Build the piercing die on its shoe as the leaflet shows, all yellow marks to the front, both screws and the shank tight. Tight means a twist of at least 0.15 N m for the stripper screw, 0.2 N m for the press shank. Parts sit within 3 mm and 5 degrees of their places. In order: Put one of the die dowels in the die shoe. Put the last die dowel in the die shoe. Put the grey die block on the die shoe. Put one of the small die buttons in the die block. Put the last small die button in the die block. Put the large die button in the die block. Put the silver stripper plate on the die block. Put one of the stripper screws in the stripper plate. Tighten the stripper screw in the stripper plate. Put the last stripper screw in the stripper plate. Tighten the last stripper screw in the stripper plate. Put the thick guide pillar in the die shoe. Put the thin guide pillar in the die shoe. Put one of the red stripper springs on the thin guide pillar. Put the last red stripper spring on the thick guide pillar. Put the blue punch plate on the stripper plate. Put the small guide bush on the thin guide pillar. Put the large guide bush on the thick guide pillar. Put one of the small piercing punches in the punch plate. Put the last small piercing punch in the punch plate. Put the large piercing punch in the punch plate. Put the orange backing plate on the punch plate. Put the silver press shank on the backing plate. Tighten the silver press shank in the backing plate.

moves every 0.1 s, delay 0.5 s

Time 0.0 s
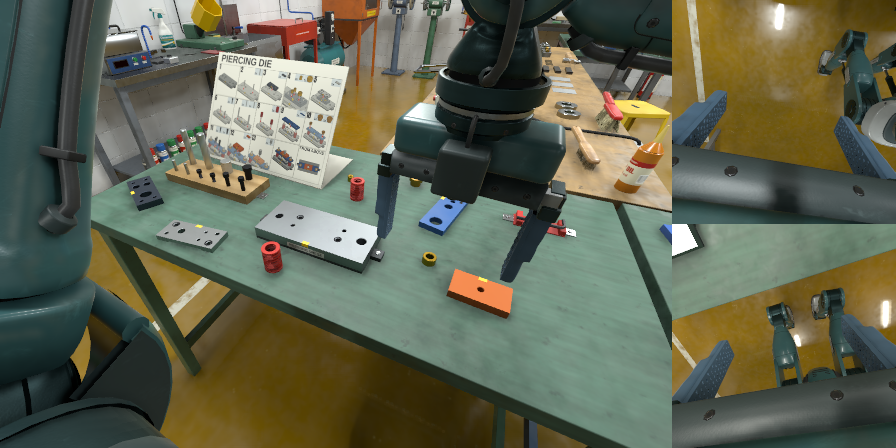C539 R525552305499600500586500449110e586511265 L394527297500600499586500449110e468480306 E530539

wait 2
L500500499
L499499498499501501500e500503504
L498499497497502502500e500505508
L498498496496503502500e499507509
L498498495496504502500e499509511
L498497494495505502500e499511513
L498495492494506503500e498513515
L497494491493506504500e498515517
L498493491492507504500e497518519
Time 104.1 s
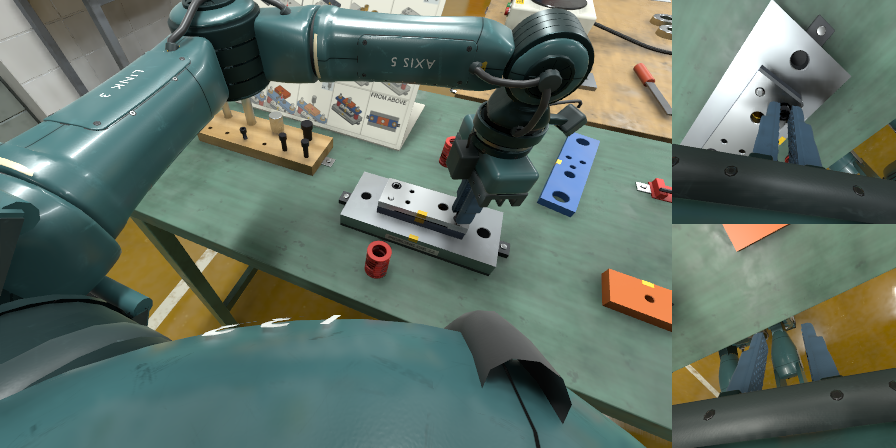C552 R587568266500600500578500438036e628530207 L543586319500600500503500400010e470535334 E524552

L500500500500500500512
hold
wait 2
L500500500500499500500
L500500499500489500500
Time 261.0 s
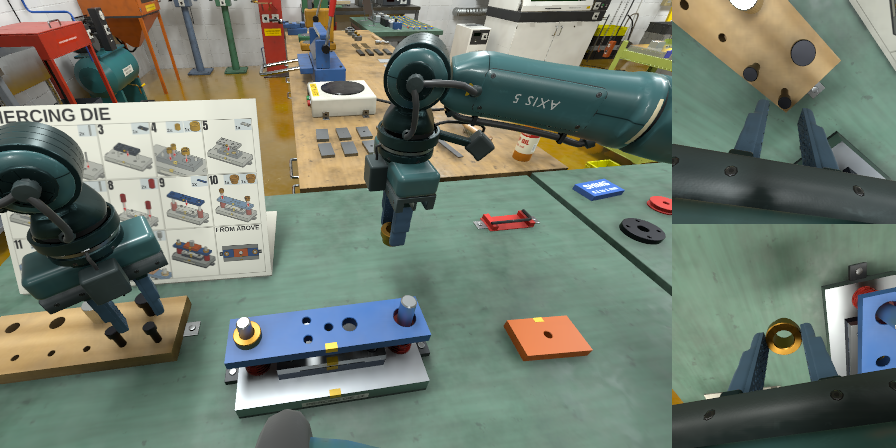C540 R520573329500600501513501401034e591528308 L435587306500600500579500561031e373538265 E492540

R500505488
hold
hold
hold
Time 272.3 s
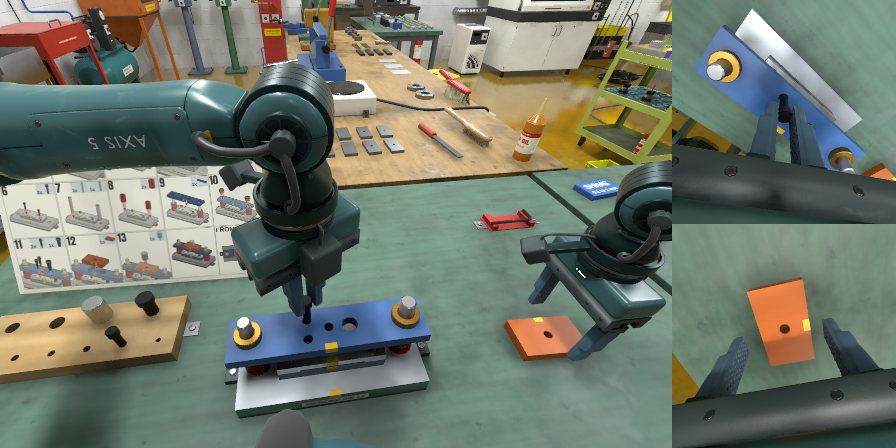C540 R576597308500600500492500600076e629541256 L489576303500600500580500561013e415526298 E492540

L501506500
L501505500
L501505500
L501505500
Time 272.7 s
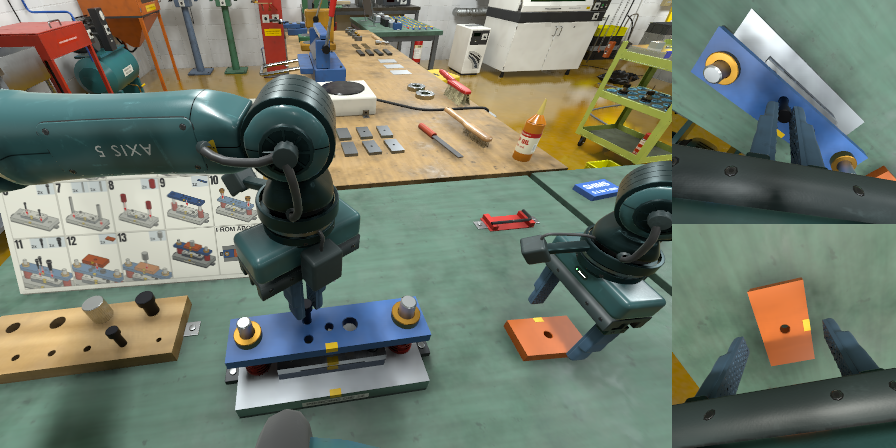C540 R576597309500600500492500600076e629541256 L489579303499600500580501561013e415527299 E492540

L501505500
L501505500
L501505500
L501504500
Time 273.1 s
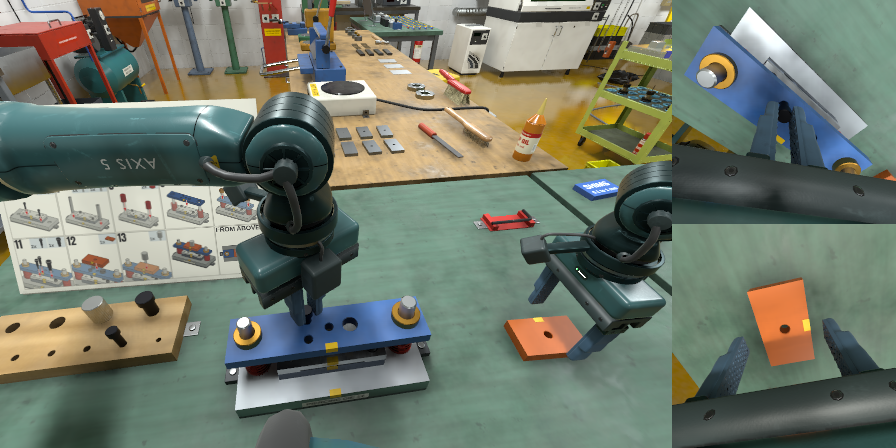C540 R576597308500600500492500600076e629541256 L489581303499600500579500561013e415528299 E492540

L501504500
hold
hold
L501500500500500500511
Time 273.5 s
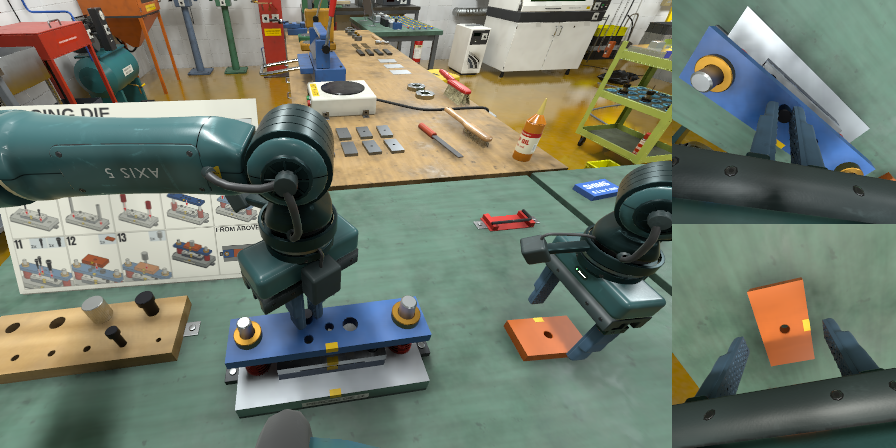C540 R576597309500600500492500600076e629541256 L489583303500600501579500561013e415529299 E492540

hold
hold
L500500500
L500496500
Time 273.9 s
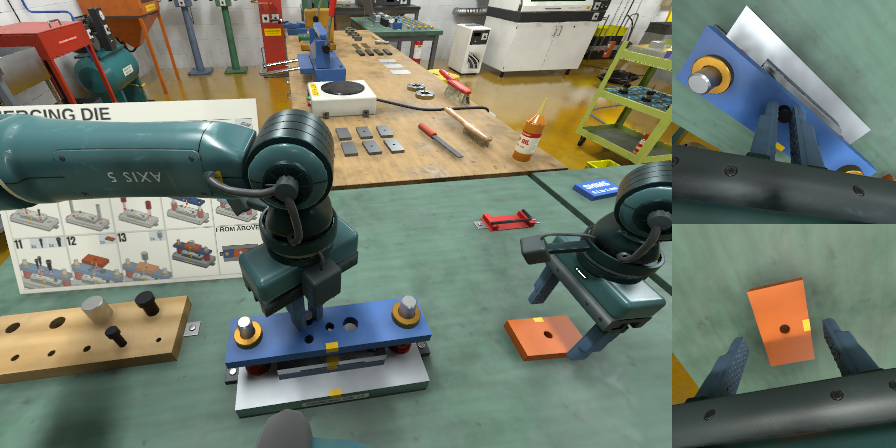C540 R576597308500600500492500600076e629541256 L489584303500600500579500561013e415530299 E492540

L499486500
L493478500
L479475500
L465478501500500500506
L455488501
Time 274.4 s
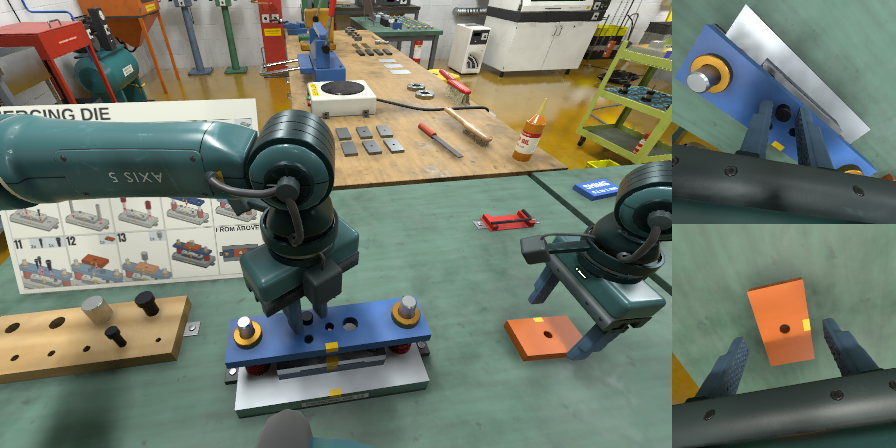C540 R576597308500600500492500600076e629541256 L489584303500600500579500561024e415530299 E492540

L451497501499500500500
L450503501
L450507501e459508468
L450509501
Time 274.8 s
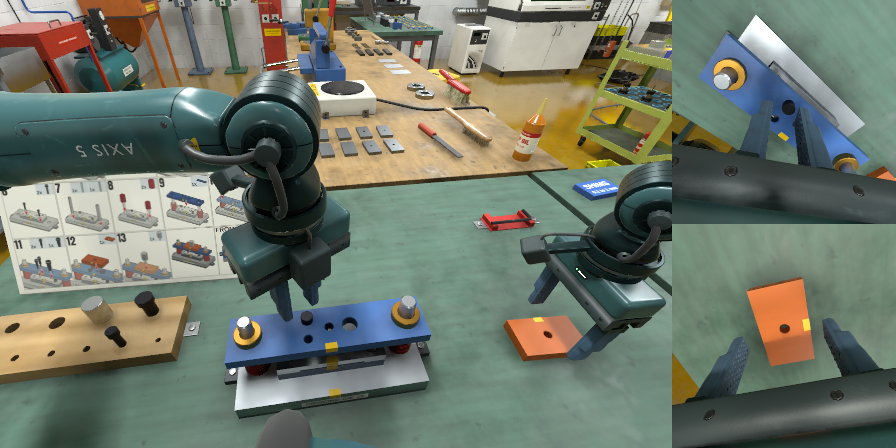C540 R576598308500600500492500600076e629541256 L483574303500600501580500561024e407526295 E492540

L450510501
L450512500
L452514501
L454516501
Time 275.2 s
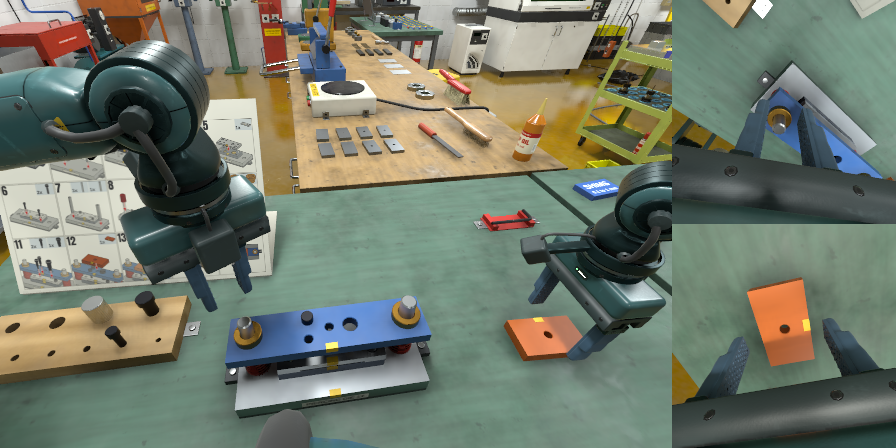C540 R576597308500600500492500600076e629541256 L462573304501600500579500561030e387529282 E492540

L460518501
L472519501
L485516500
L494509500
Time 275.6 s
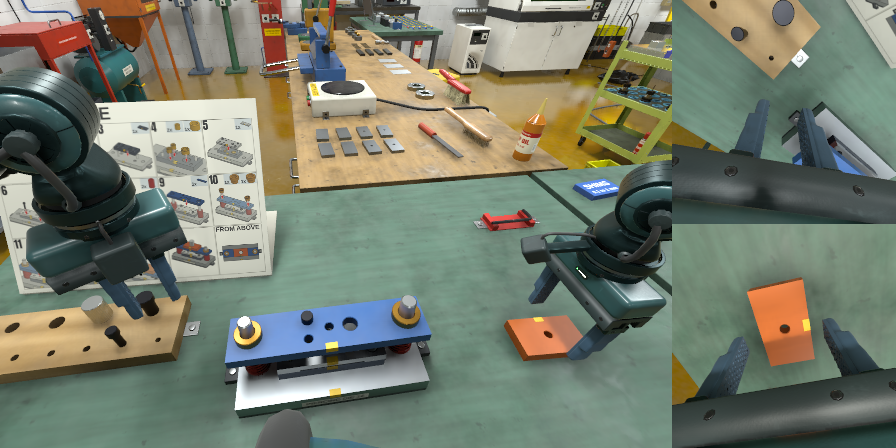C540 R576597308500600500492500600076e629541256 L439578304500600500579500561030e373535266 E492540

hold
hold
L500507501
L500515501
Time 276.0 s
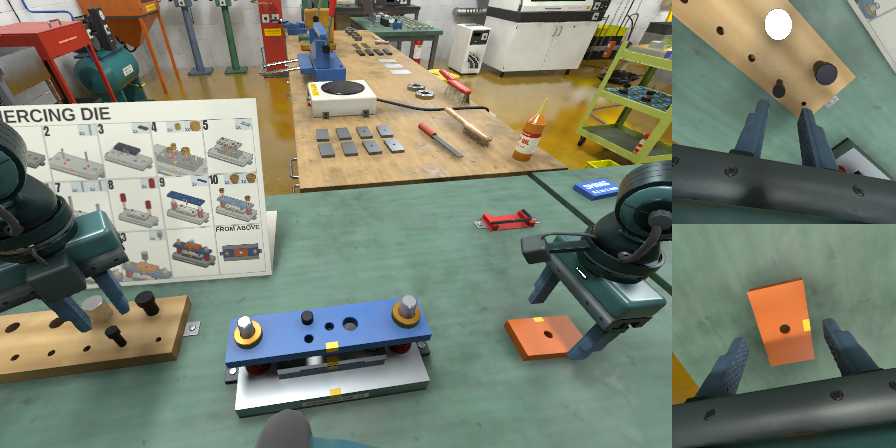C540 R576597308500600500492500600076e629541256 L424586305500600500579500561030e368539255 E492540

L500517500
L500513500
L500507500
hold
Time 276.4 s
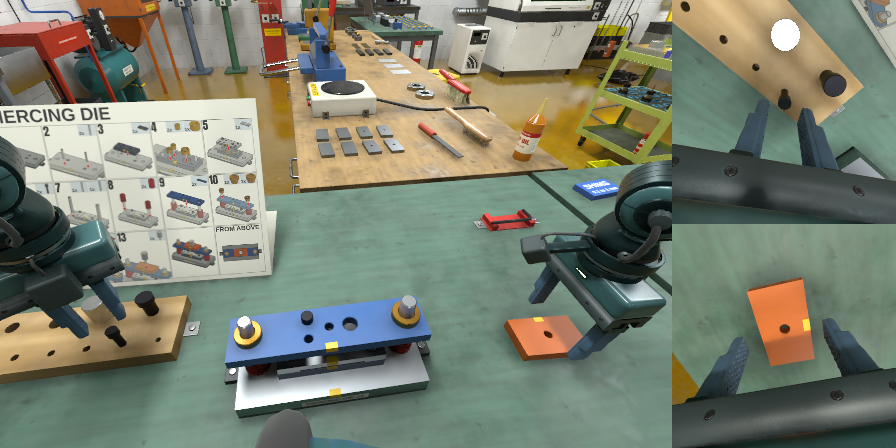C540 R576597308500600500492500600076e629541256 L423588305500600500579500561030e368540255 E492540

hold
L500500500500500500470
hold
hold
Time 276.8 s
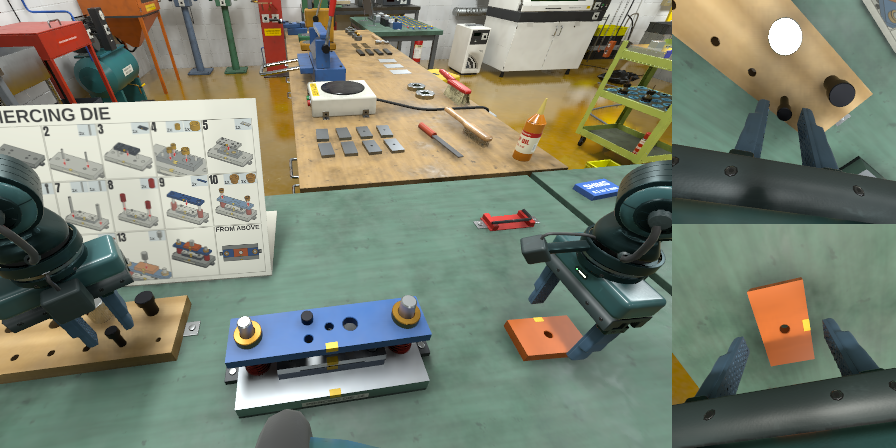C540 R576597308500600500492500600076e629541256 L423594305500600500579500561030e368542255 E492540

hold
hold
hold
hold
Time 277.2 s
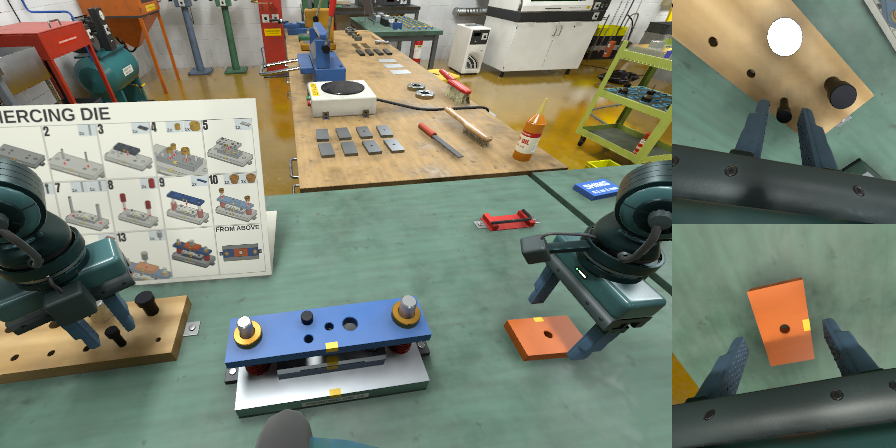C540 R576597308500600500492500600076e629541256 L423594305500600500579500561021e368542255 E492540

hold
Re500500501 L500489500e500493500
L501477500e501490502
L506466500e503487506
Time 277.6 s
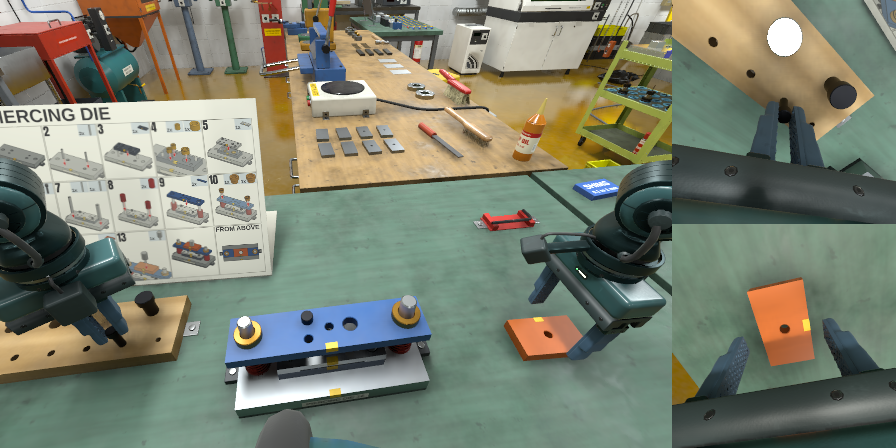C540 R576597308500600500492500600076e629541256 L423594305500600500579500561013e368542255 E492540

L513460499
L527462497
L539468495
L546476495
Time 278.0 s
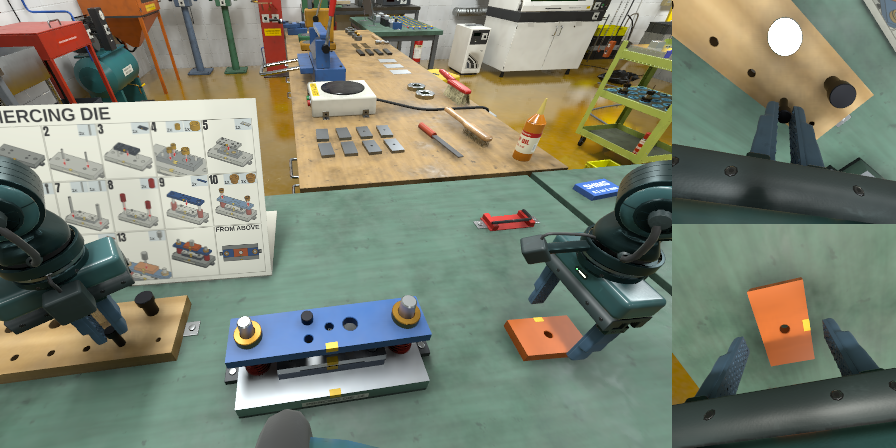C540 R576597308500600500492500600076e629541256 L423591305500600500579500561013e368539255 E492540

L550481495e527482537
L552483494e532479536
L552483494e535480534
L551483494e538480531
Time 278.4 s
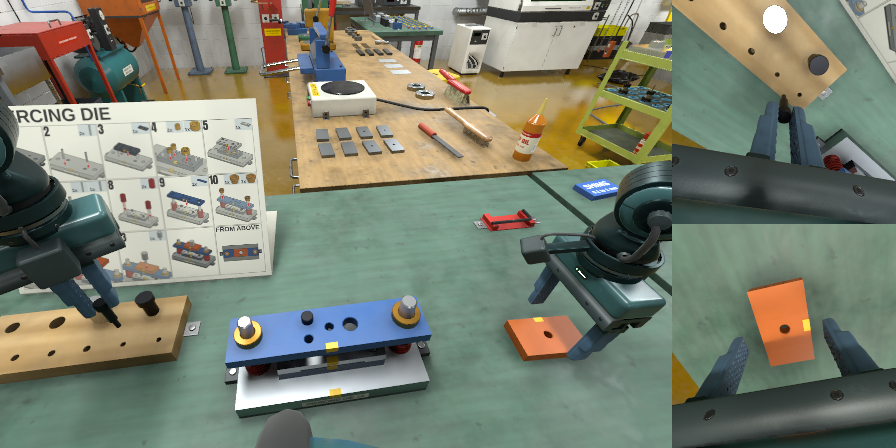C540 R576597308500600500492500600076e629541256 L432575304500600501579500561013e373533264 E492540

L551483494
L552484494
L550488495
L544506496
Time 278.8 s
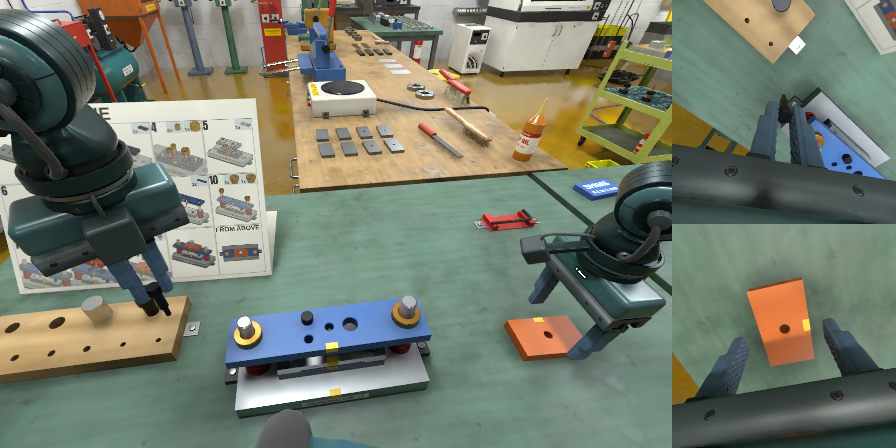C540 R576597308500600500492500600076e629541256 L454566301499600500579500561013e387524280 E492540

L535524496
L521531497
L508528499
L501516500e499504501
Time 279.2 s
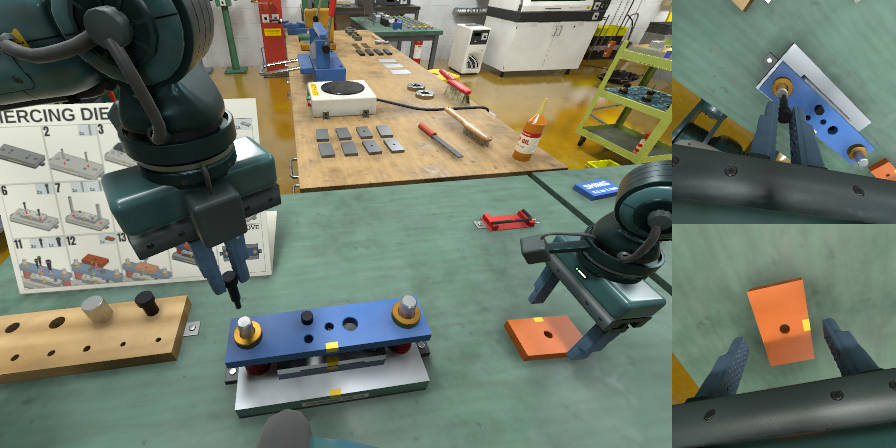C540 R576597308500600500492500600076e629541256 L477559298499600500580501561013e407516292 E492540

L499505500e498499499
hold
hold
L500500500
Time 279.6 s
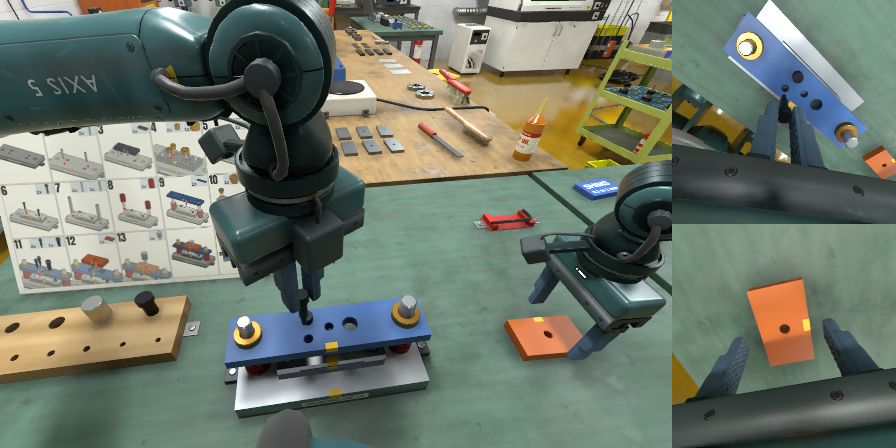C540 R576597308500600500492500600076e629541256 L490567297499600500579501561013e415518296 E492540

L500502500
L500504499
L500505499
L500505500
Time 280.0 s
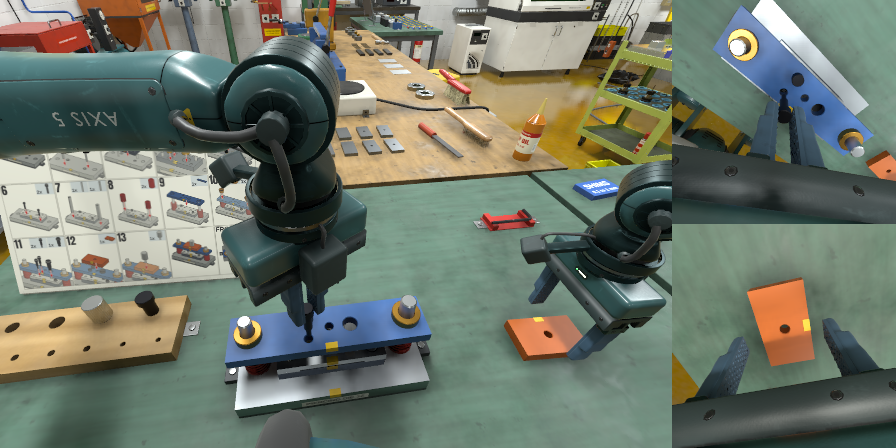C540 R576597308500600500492500600076e629541256 L490571297500600500580500561013e415520297 E492540

L500505500
L500505500
L500505500
L500505500
L500505500
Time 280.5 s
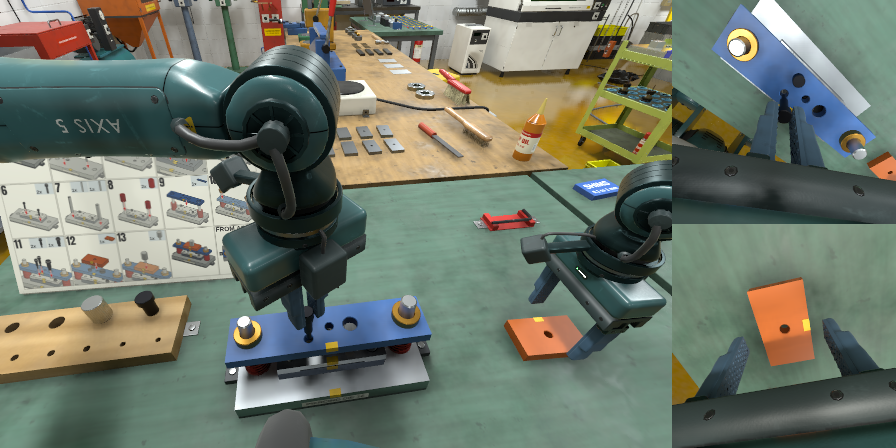C540 R576597308500600500492500600076e629541256 L490573297500600500579500561013e415521297 E492540

L500505500
L500505500
L500505500
L500505500
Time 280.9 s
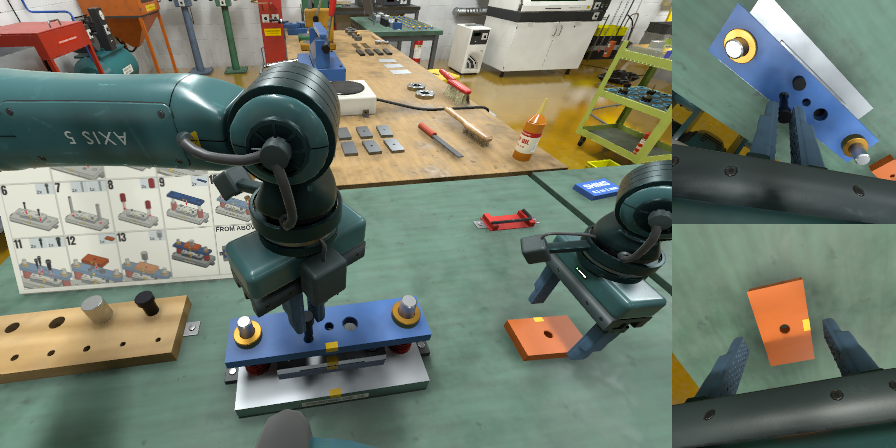C540 R576597308500600500492500600076e629541256 L490575297500600500580500561013e415522297 E492540

L500506500
L500509500
L500500500
hold
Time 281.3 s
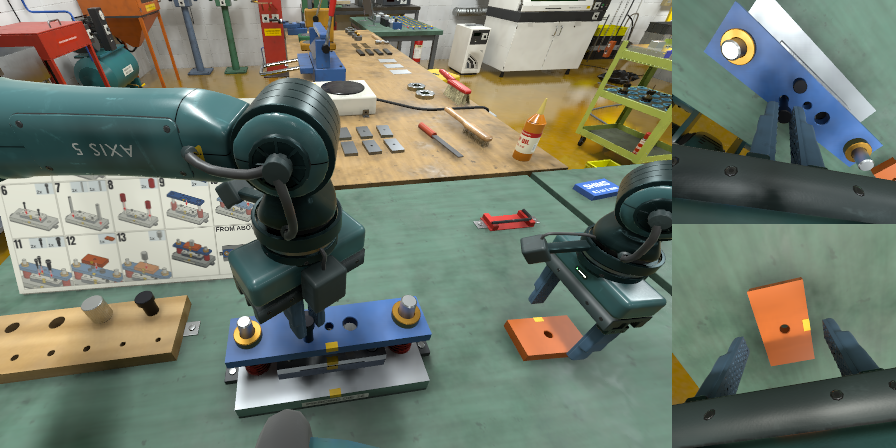C540 R576597308500600500492500600076e629541256 L490577297500600500579500561013e415523298 E492540

hold
hold
hold
hold
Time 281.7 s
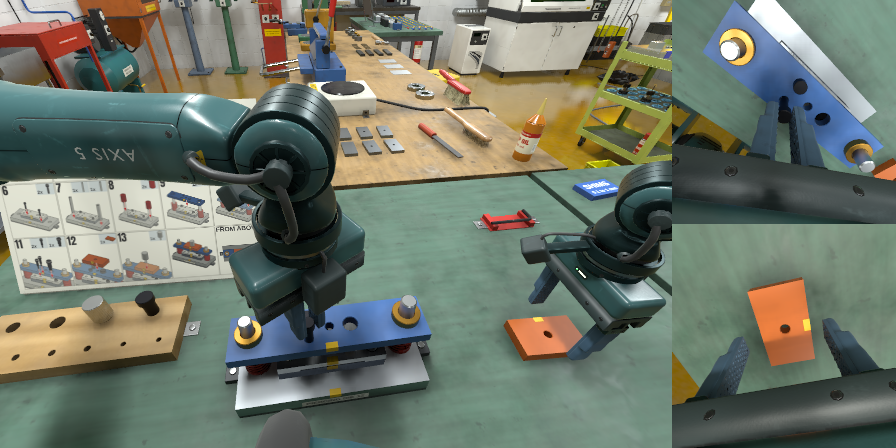C540 R576597309500600500492500600076e629541257 L490577297500600500579500561013e415523298 E492540

hold
L500502500
L500503500
L500504500
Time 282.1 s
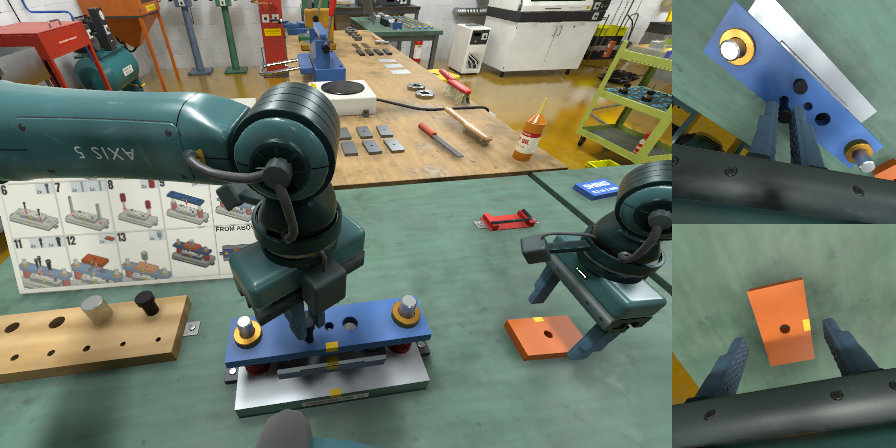C540 R576597309500600500492500600076e629541256 L490577297500600500579500561013e415523298 E492540

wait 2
L500503500
L499503500
L500503501
L501503501
L501503500
hold
L501503499
L500503499
L500503498
L499503498
L499503499
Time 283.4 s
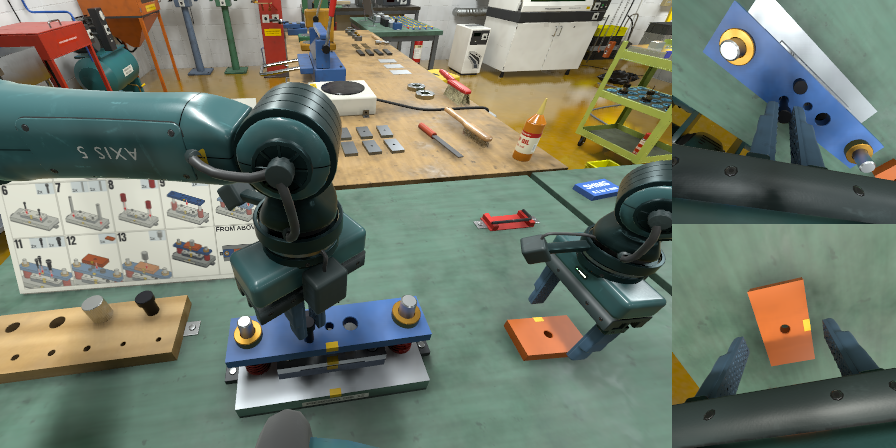C540 R576597308500600500492500600076e629541256 L490577297500600500579500561013e416523298 E492540

L498503500
hold
L498503501
L498503502
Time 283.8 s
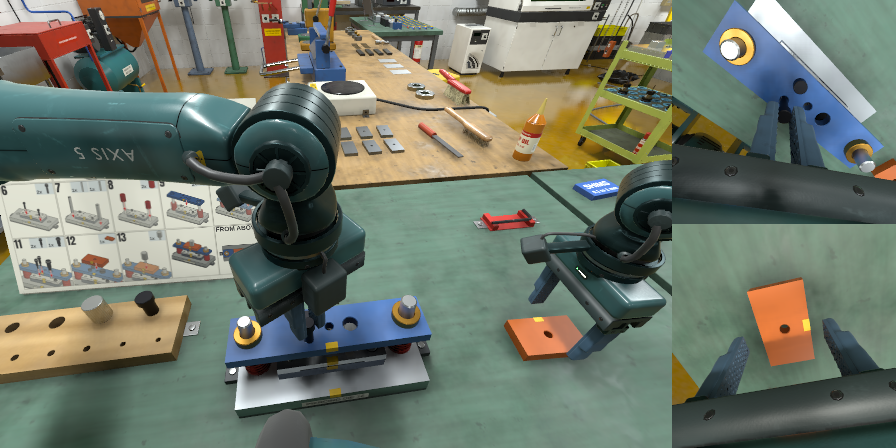C540 R576597308500600500492500600076e629541256 L490577296500600500579500561013e415523298 E492540

hold
L499503503
L501503502
hold
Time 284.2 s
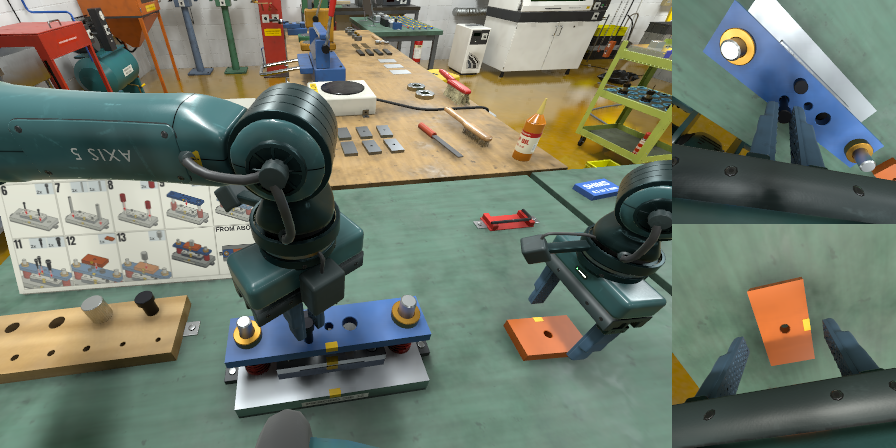C540 R576597308500600500492500600076e629541256 L490577296501600500579499561013e415523298 E492540

L500501500
L499502500
L499503500
L500504500
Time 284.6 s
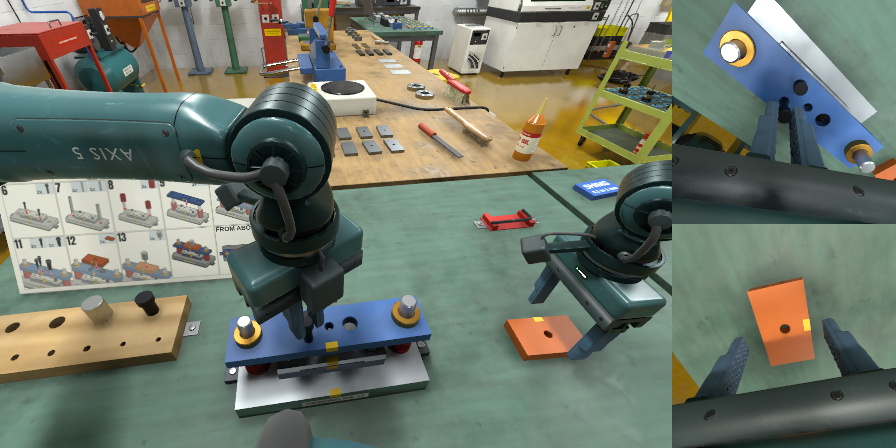C540 R576597308500600500492500600076e629541256 L490578297500600500580500561013e415524298 E492540

L500505500
L500505500
L500505500
L500505501
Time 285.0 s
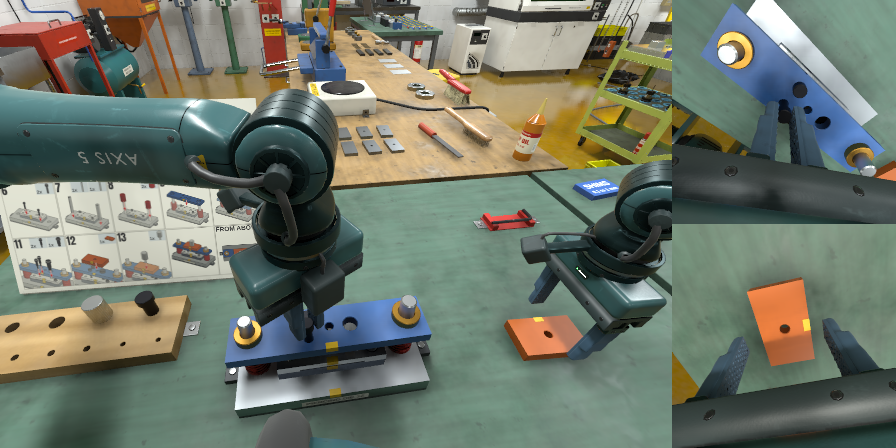C540 R576597308500600500492500600076e629541256 L490579297500600500579500561013e415524298 E492540

L500505501
L500505501
L500505500
L500505500
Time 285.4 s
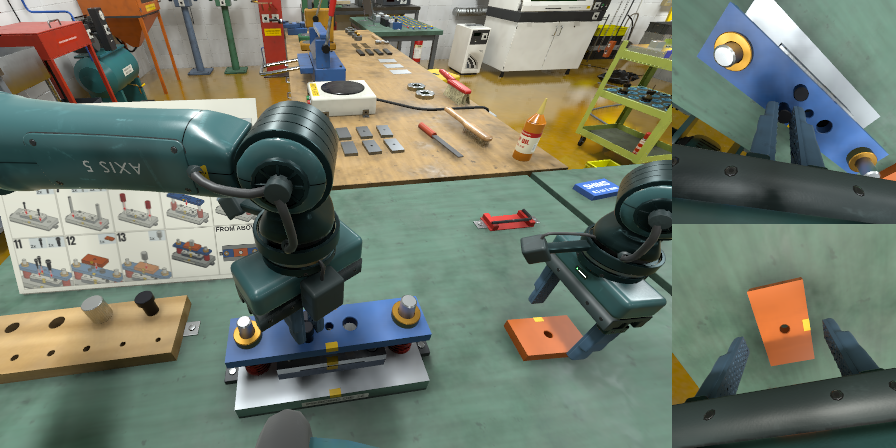C540 R576597308500600500492500600076e629541256 L490581297500600500579500561013e415525298 E492540

L500506500
hold
L500503500
hold
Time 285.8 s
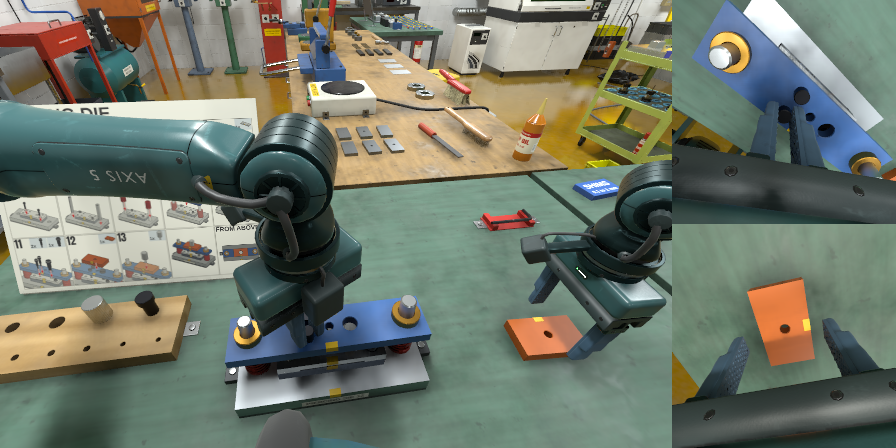C540 R576597309500600500492500600076e629541256 L490583297500600500579500561013e415526298 E492540

L499504500
L499505500
L499505500500500501500
hold
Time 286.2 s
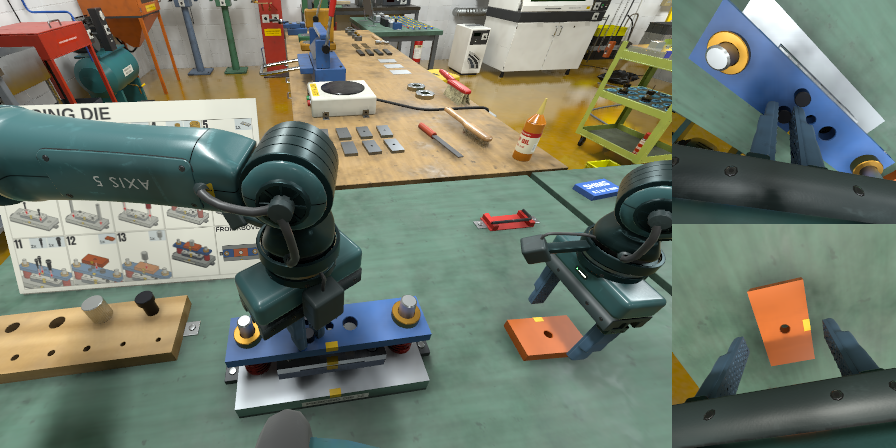C540 R576597309500600500492500600076e629541256 L490584297500600500579500561013e415527299 E492540

hold
hold
L500500500500500500500
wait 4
L500500501500500500511
